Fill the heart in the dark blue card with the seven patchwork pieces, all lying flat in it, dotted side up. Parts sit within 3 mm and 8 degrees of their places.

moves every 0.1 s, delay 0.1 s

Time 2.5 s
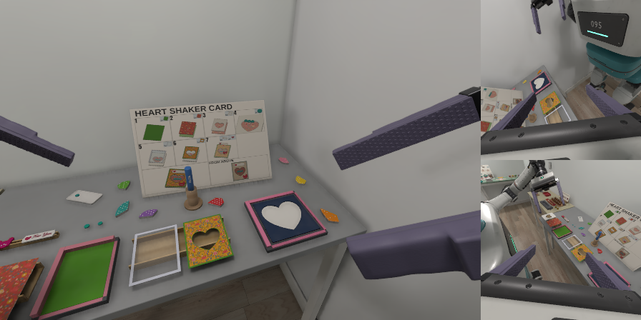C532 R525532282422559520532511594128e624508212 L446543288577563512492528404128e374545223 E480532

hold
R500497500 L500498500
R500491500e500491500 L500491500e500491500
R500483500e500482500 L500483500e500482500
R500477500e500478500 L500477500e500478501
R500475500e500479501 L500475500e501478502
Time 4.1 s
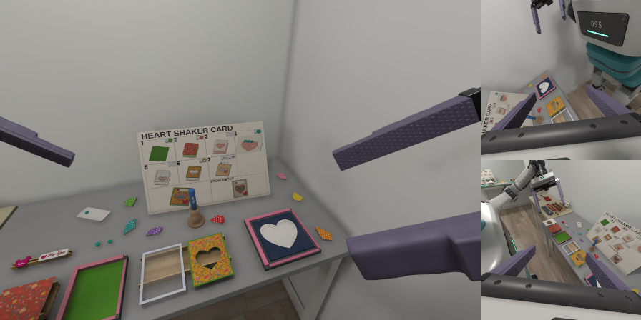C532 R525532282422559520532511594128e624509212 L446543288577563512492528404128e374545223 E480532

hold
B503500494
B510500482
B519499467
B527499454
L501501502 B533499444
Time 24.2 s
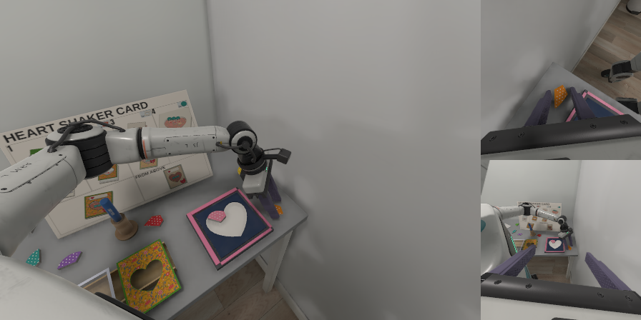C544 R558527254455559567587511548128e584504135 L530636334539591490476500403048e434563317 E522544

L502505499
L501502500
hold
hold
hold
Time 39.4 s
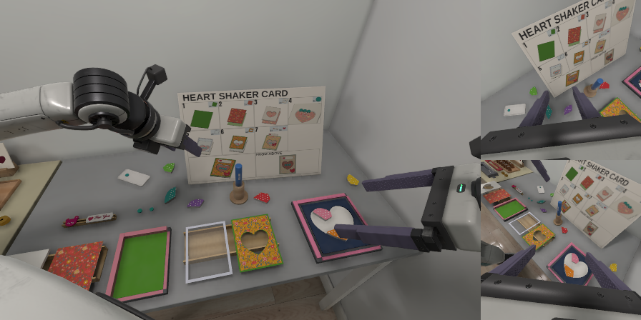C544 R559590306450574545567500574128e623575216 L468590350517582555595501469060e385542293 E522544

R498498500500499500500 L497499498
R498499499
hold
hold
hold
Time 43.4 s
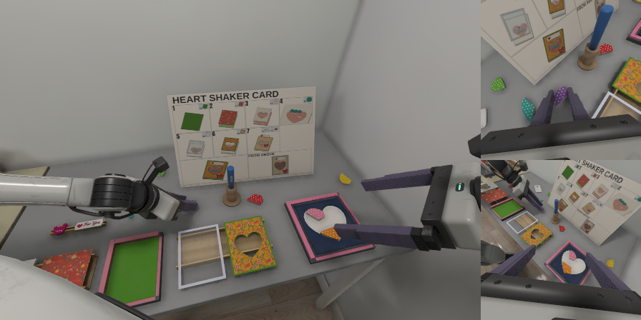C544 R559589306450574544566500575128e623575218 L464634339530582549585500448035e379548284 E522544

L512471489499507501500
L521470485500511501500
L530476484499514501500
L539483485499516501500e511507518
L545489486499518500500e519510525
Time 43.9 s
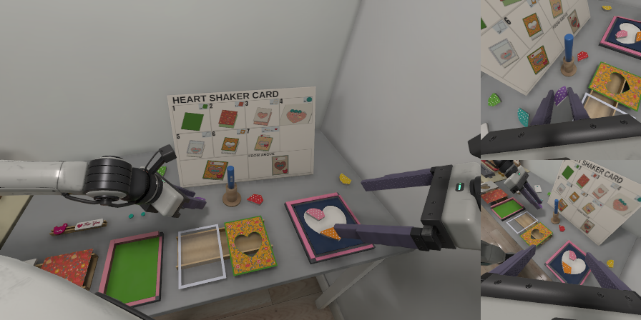C544 R559589306450574544566500575128e623575218 L478620331538583540572500431035e381547287 E522544

L549493487499518500500e525513530
L550495489499518501500
L551496492500518501500
L552495495500517500500
L552496496500517500500
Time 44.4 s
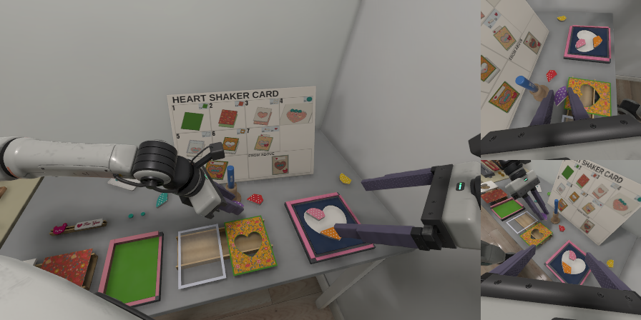C544 R559589306450574544566500575128e623575218 L506617326548584524544500410035e398554304 E522544

L552497498500517500500
L553498500500517499500e544504523
L552500501500517499500e545502520
L551502503500517499500
L551503504500517499500
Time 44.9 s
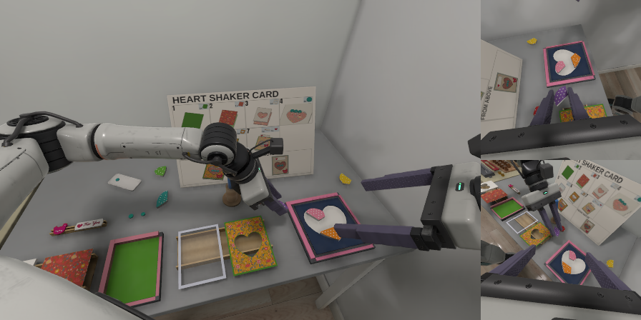C544 R559589306450574544566500575128e623575218 L535617326553584506512499401035e424557317 E522544

L551504505501517498500
L551505506501517498500
L550506507500517498500
L549508507500517498500
L545513508501515498500
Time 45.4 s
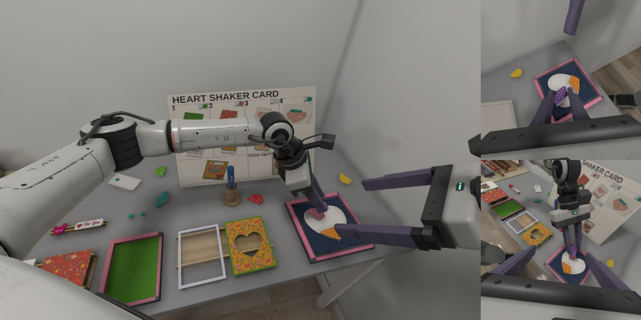C544 R559589306450574544566500575128e623575218 L563620329555583487479499402035e453560318 E522544

L538517508501512499500
L526518506501509499500
L516516503501506499500
L507513502500503500500
L502510501500501500500
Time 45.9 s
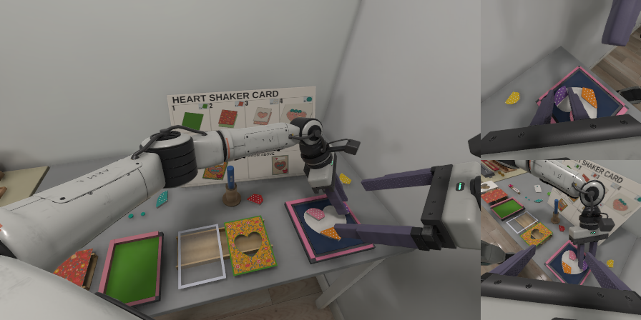C544 R559589306450574544566500575128e623575218 L576628331553582478463499407035e474563312 E522544

hold
hold
hold
L500502500
L500504500501500500500
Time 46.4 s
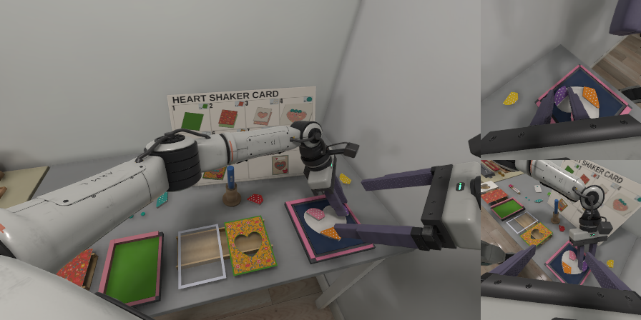C544 R559589306450574544566500575128e623575218 L576630331553582479463500407035e474564312 E522544

L500507500
L500508500500500500505
L500506500
L500503500
hold
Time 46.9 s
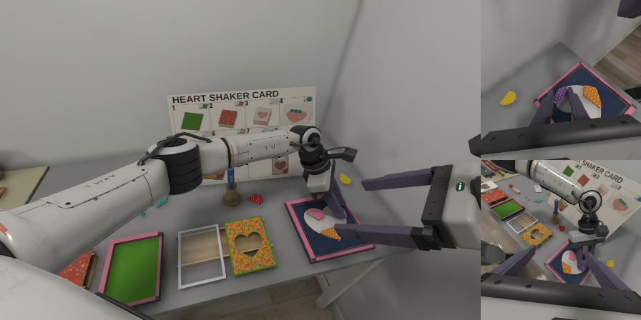C544 R559589306450574544566500575128e623575218 L576633331553582479463500407040e475565311 E522544

hold
hold
hold
hold
hold
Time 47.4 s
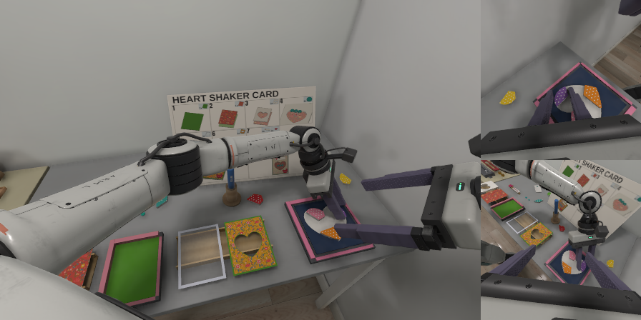C544 R559589306450574544566500575128e623575218 L576633331553582479463500407040e475565311 E522544

hold
L498493500
R500500501500500500460 L495485500
R502502504500503500460 L486477497500497501500
R505506510500506500460 L475473494500494501505
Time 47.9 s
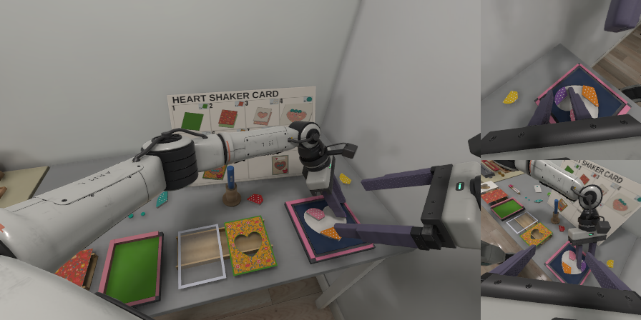C544 R559590307450574545568500574122e623575218 L573627331553582480465500406040e469563314 E522544

R509510518499511499460 L464476493501490501500
R512514524499515499460 L455483492500487502500
R514516527499517499462 L450489492499486502500
R515517528499518499500 L448493492499485502500
R516516529499518499500 L447495493499484502500
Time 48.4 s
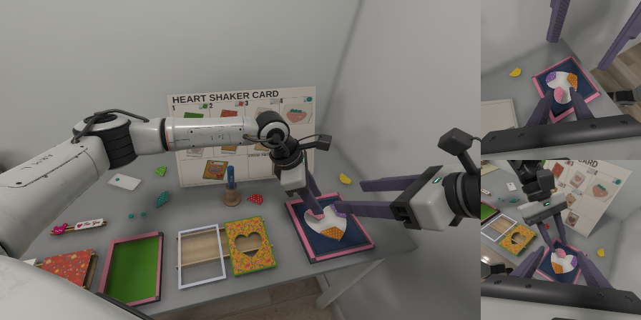C544 R566597320465576555585501552063e620578222 L549618327554584495489501401045e438558319 E522544

R516516528499518499500 L446496494499484502500
R516516528499518499500 L446498495499484502500
R516516527498518499500 L446499496499484501500
R516516527498518499500 L445500498500483501500
R515516527499518499500 L445501499500483501500
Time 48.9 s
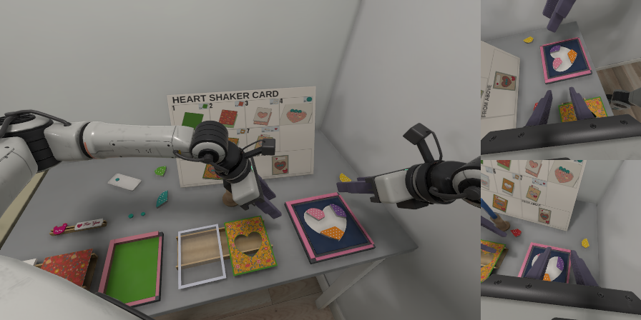C544 R574606335486578561598501521050e613581231 L519616324552585511521501402045e409555311 E522544

R515517526499519499500 L446503501499483501500
R516516526499519499500 L446504504499483501500e458485471
R516516526499518500500 L445504506499483501500e459484467
R515517526498518500500 L445504508500482500500e464485464
R515518525498518500500 L445505509500482500500
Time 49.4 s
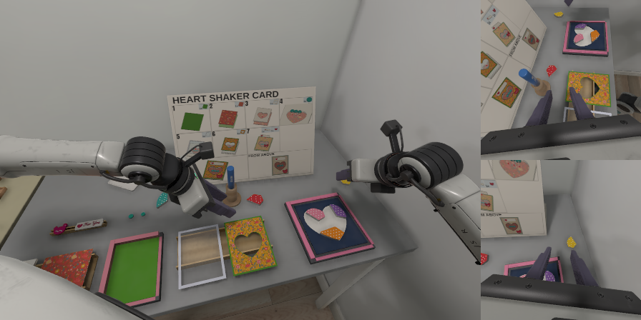C544 R583616350508580559599500486050e603583243 L488618326545585527552500415045e385548293 E522544

R514519524499518500500e485491523 L446505511500482500500
R514521522499518500500e490485523 L447505512500482500500
R514521520499517500500e488484523 L447505512500481501500
R510520515499513500500e489486519 L447505513500481501500
R507516511500509500500e491489514 L449507514500482500500
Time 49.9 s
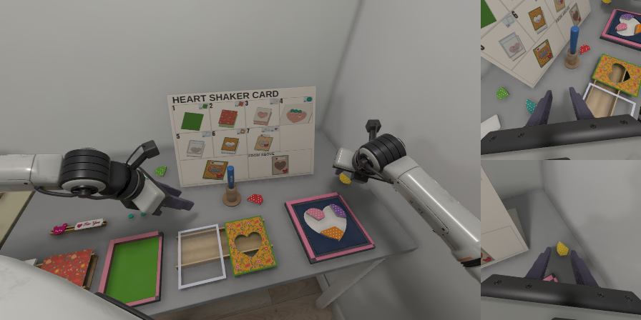C544 R590627361526582551590499456050e595576255 L459620333532585541579500438045e373538273 E522544

R505511507500505500500e495492508 L454512517500483500500
R503507504500502501500e498495504 L462516518500485500500
R501504502500501501500e500498502 L475517516500489500500
L486516513501492500500
L494513508
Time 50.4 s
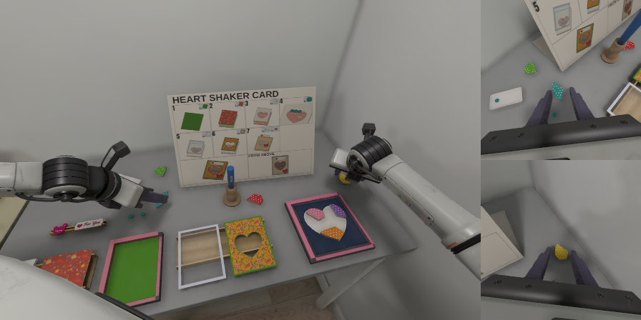C544 R592631364528582550587500451050e594574258 L441628341522585548591499459045e372536270 E522544

L499508504500498501500
L501504502
L500501501500500500500
hold
hold
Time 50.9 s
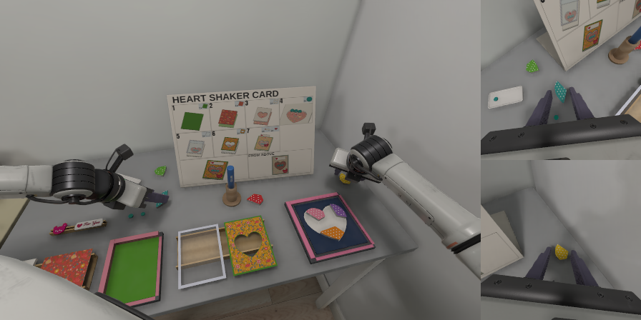C544 R592631364528582550587500451050e594574258 L440631342521585549592500461045e373537272 E522544

R503507503500498500500e501497501
R506514505500497500500e502494502
R507515506500498500500
R505513507500499500488
R502509505
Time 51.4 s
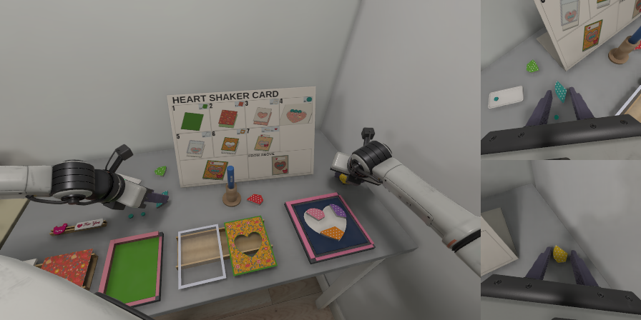C544 R594637366527582551589500454050e593573260 L440631342521585549592500461045e372537272 E522544

R502504503
R501502501
hold
hold
hold
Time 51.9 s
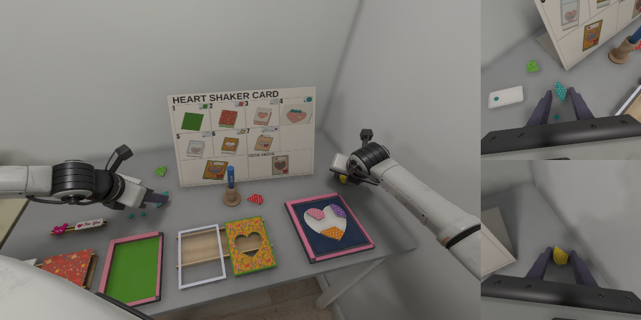C544 R594637367527582551589500454049e592572260 L440631342521585549592500461045e373537272 E522544

hold
hold
hold
hold
R501495500
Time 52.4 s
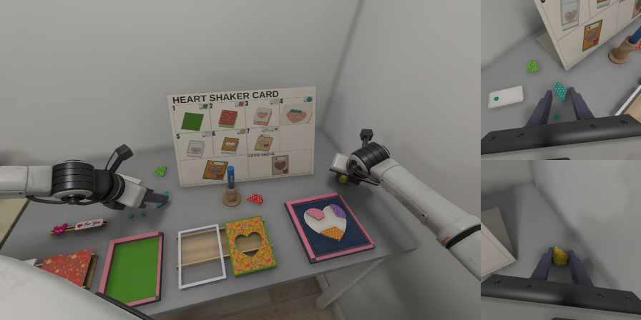C544 R594637367527582551589500454039e592572260 L441631342521585549592500461045e373537272 E522544

R500489500
R500489500
hold
hold
hold
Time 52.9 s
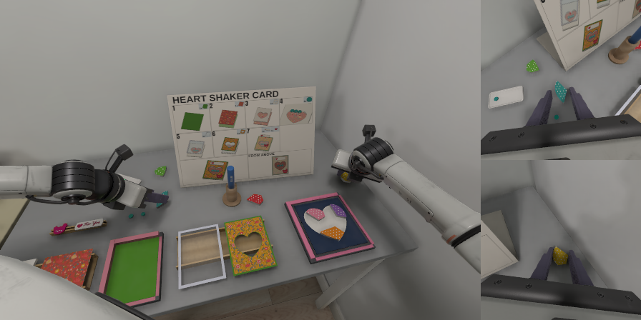C544 R595634367527582551589500454039e593571260 L440631342521585549592500461045e373537272 E522544

R497483496500502500500
R494467491500505500500
R490469486500506500500
R486482479500507500500e511493497
R479492470500508500500e511497494
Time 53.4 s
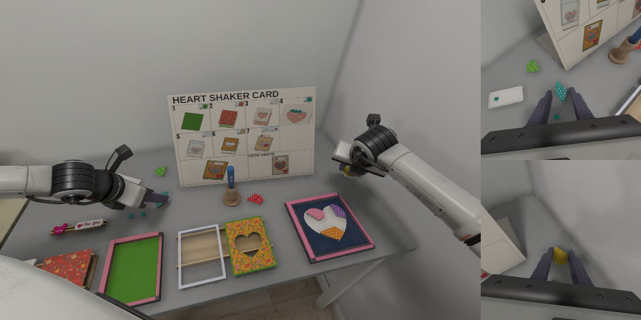C544 R590622361531582549584500446039e598568259 L440631342521585549592500461045e373537272 E522544

R473498462499509500500e508500494
R469502457499510500500e505501496
R470502457500510500500e502499499
R472504461499509500500e500495502
R476507467499508500500e498492506
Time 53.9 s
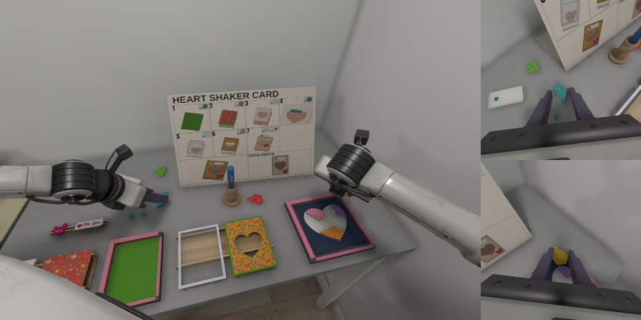C544 R575622339539581543574500432039e601568257 L440631342521585549592500461045e373537272 E522544

R484514477499507500500e496493507
R491518487499505500500e495497505
R496515495e496500503
R499510498e498502501
R500505500
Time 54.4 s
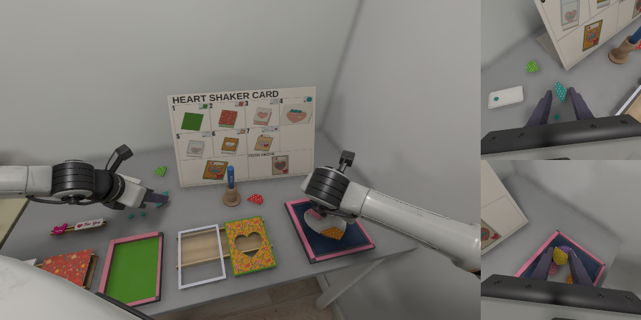C544 R570629332542581540569500427039e599566259 L440631342521585549592500461045e373537272 E522544

hold
hold
hold
R500502499 L502506503500499500500
R501504498500500501500 L503513507500497500500
R501507498 L503515508
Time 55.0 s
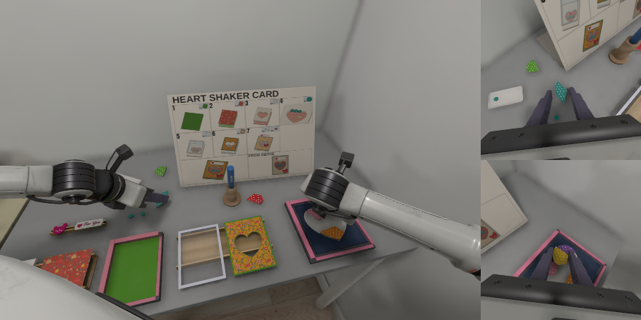C544 R570630332542582539569500427039e600567258 L441632343520585549593500462045e374539275 E522544

R501508499500500500505 L503512507500499500487
R500507500 L502508504
L501504502
R500501500 L501502501
hold
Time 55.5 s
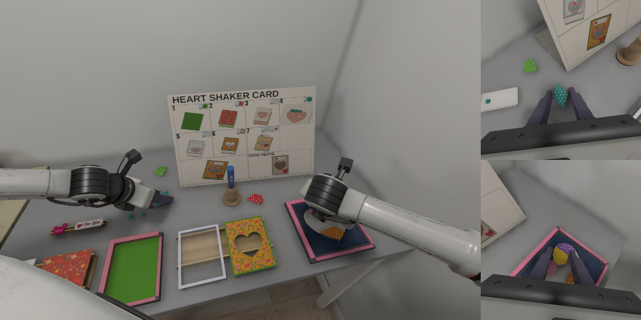C544 R570633332542582539569500427044e599568258 L442637346519585550593500464033e375541278 E522544

hold
hold
hold
R500493500 L501494500
R499485501500499500500 L503485499
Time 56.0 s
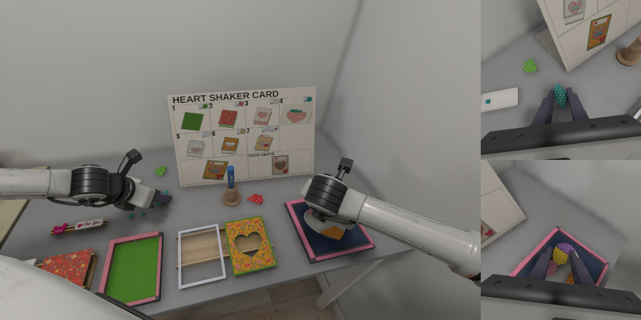C544 R570633331542582539569500427044e600568258 L442637346519585549593500464032e375541277 E522544

R496474502500495500500 L510475495500498500500
R493466504500491500500 L519470491500496500500
R488461508500487500500 L531474488500494500500
R483458511499484500500 L542482486499493500500
R480458512499482500500 L548490485499492500500
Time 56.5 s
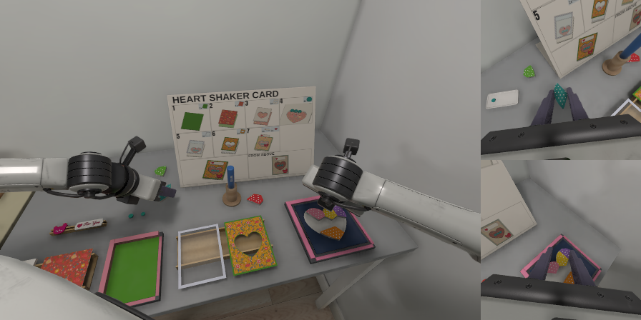C544 R566616334535582546580500439044e603559259 L453624342516585550595500470032e378543283 E522544

R477459513500482500500 L550496485500492500500e537526547
R476460514500482500500 L551499485500492500500e548526549
R476460514500482500500 L551500486500492501500
R477460513500482500500 L552501487500492501500
R476460513500482500500 L552500488500492500500
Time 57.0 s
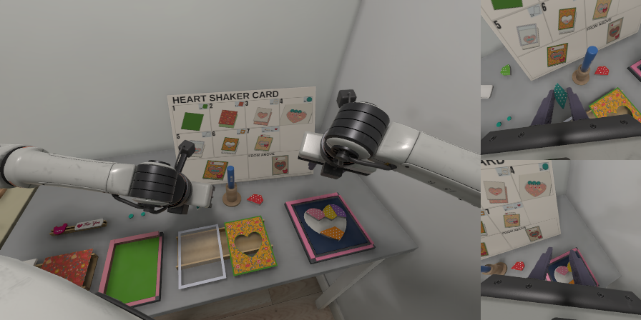C544 R553593341518582554595499470044e602547263 L481622333508585552599500485032e405559308 E522544

R476460512500482500500 L552500490500492500500
R477460512501482501500 L553500491500491500500e570512520
R478461512501483501500 L554500492500491499500e572494518
R479464511500484500500 L554500493500492500500e571481514
R482471508500488500500 L553500494500492500500e569477507
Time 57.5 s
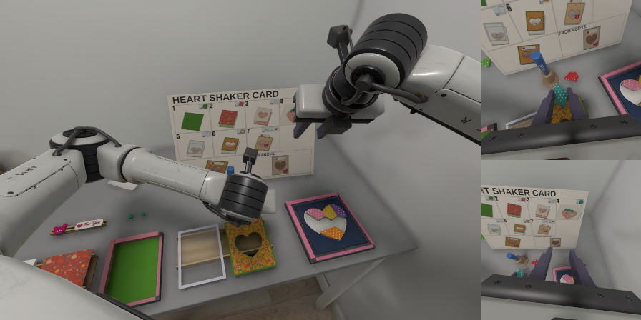C544 R540571348498582557600500503044e598536266 L510622329498585552600500502032e444561319 E522544

R487479506500492500500 L553500494500492499500e565483498
R493487504 L554500494500492499500e561492490
R497492503501499500500 L553501494500492499500e560491484
R498497501 L552504494501492499500e558494478
L548508495501492499500
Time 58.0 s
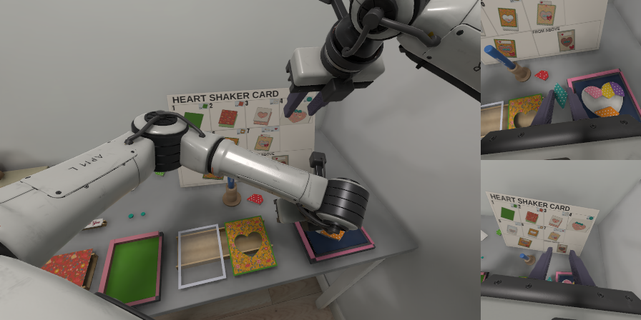C544 R535562351492582557599500514044e595532268 L540623326489585552598501519032e479554312 E522544

L536514496500494499500
L523516498500497499500
L511514500500499499500
L505510500
hold
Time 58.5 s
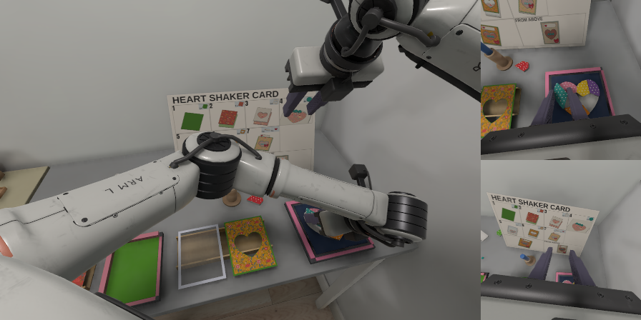C544 R535562351492582557599500514044e595532268 L554629324485585551596500528032e492558303 E522544

L500502500
L500501500500500500500
hold
hold
L498501500
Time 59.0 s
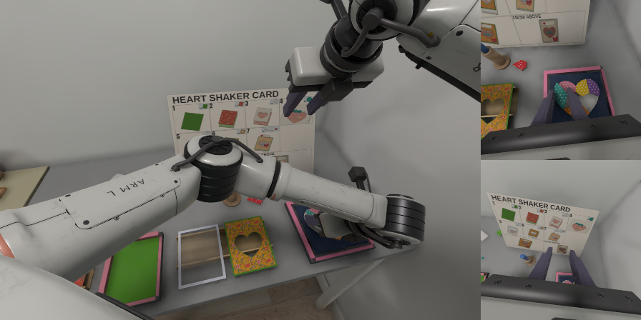C544 R535562351492582557599500514044e595533268 L554630324485585551596500528032e492558303 E522544

L497503500500501500500
L498505500
L500505500500500500504
L500504500
L500502500
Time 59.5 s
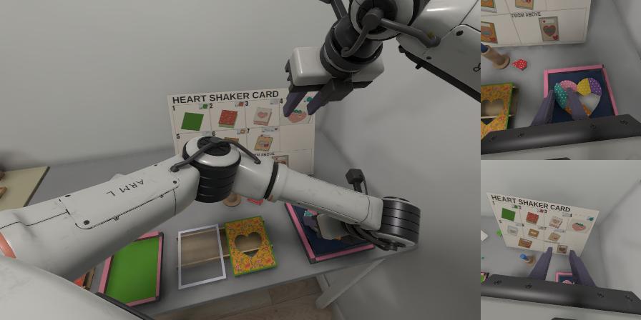C544 R535562351492582557599500514044e595533268 L553632324485585551596500527032e491559303 E522544

hold
hold
hold
hold
hold
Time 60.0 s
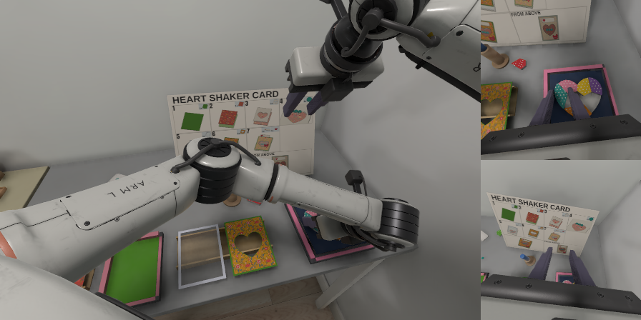C544 R535562351492582557599500514044e595533268 L553632324485585551596500527036e491559303 E522544

L498493501
L495485501
L485480500499502500500
L473480499499504500514
L460485501499505500500
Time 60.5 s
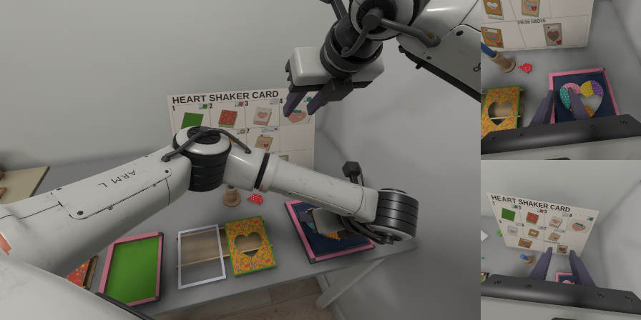C544 R535562351492582557599500514044e595533268 L547625324487585551597500524036e484556310 E522544

R499501500500499500503 L452490503499505500500
R498506500500497500500 L448495505500505500500
R496514500499494500500 L446498505500505501500
R493526500499490500500 L445500505499505501500
R489536500499486500500 L445500505499505501500
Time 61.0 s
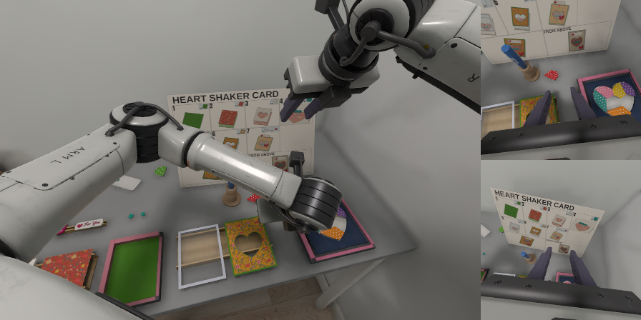C544 R533568351487582555597500523047e596537267 L519621326494585552599499514050e454553320 E522544

R487542499499483500500 L446500506500505501500
R487544497499481500500 L446500506500504501500e441488499
R488546496499481499500 L446499508500504501500
R489545495499481500500 L447499511500504501500
R490545494499481500500 L447500514500503501500
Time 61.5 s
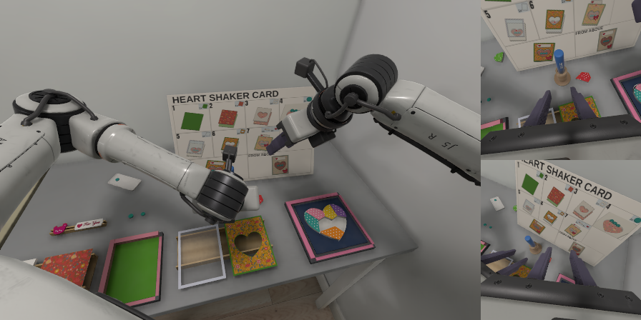C544 R526593349469583546583500556047e598551265 L489621331498585552600499505050e420547317 E522544

R491546493500481499500 L448500517500502501500
R491545492500481499500 L450499520501502500500
R492545491499482499500 L450499522501502500500e449487463
R493544492499482499500 L450500524501501501500
R493542494500482500500 L452500526501501500500
